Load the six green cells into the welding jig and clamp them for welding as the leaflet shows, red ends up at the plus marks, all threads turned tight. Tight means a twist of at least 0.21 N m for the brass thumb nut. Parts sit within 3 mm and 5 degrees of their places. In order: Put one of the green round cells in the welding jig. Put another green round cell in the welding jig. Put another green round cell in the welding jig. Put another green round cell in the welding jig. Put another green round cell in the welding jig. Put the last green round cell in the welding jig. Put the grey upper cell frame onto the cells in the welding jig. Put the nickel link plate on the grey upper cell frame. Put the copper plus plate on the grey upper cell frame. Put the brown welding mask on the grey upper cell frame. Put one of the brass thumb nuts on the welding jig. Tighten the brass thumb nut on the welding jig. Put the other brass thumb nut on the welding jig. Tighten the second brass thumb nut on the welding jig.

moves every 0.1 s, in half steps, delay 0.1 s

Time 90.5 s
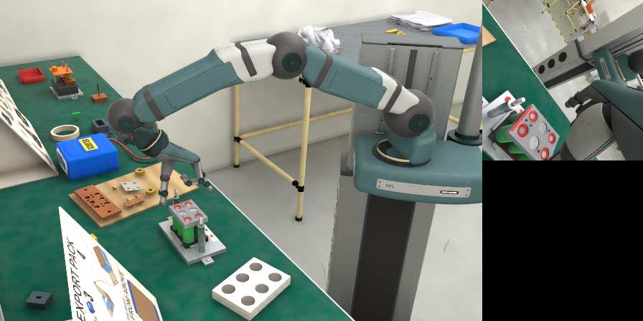C529 R471664505512597477586502551071t515488623i515605624m507544574e525585516

R476510533482488525500t500503501i500499500
R477512534483486527500
R477512534484486531500i500499500
R476512533486484530500t500507502i500495501m500500499
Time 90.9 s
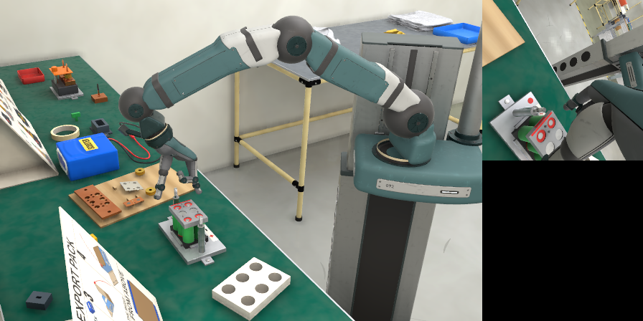C529 R465667512498594465579523557066t515490624i515599626m507544574e529577522

R476512533489484531500t500502500i500503499m499500500
R475512531491484530500t500508502i500498501m500500499
R474510532492484531500t500500499i500506499m500500501
R476512533494482532500t500504501i500501500m500500499
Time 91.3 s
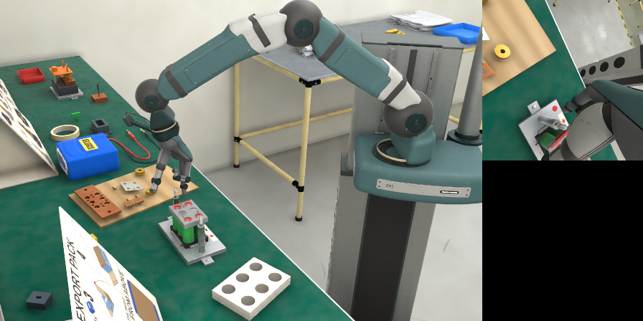C529 R459669519482587455564545562059t515495625i515595627m506544574e533570527

R476512533496482531500t500499499i500504499m500500501
R474512532498482530500t500501499i500500499
R475514534501482531500t500501499i500500499
R475512534502482530500t500502499i500500499
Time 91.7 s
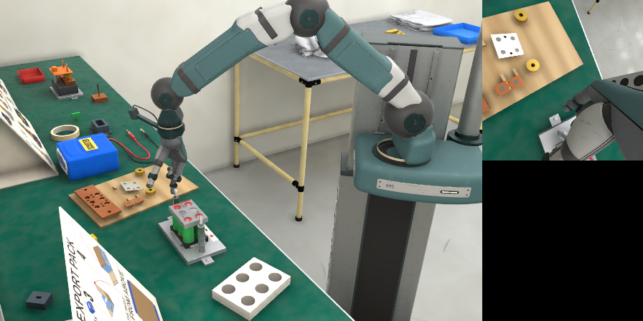C529 R453672526469580449542560568058t515497625i515597626m506543574e536566531

R475512534504482529500t500503500
R475514534507480530500i500504498
R475514534507482530500t500502501i500505499
R476512533509482529500t500508501i500501500m500500498
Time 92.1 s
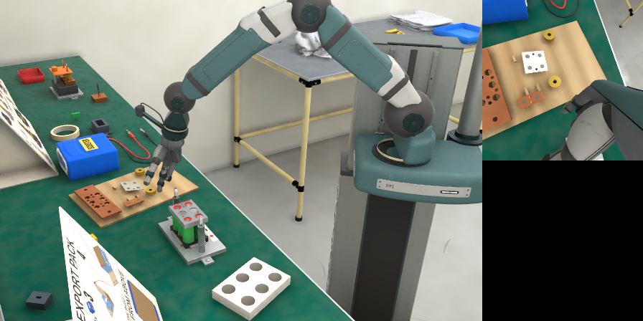C529 R447674533460573446517565574053t515500624i515593627m506544575e537565535

R477512534511482530500t500503499i500499498m500500499
R475512534513482529500i500495498
R475514534515484528500t500500497i500495496m500500501
R475514534515484528500t500503498i500503500
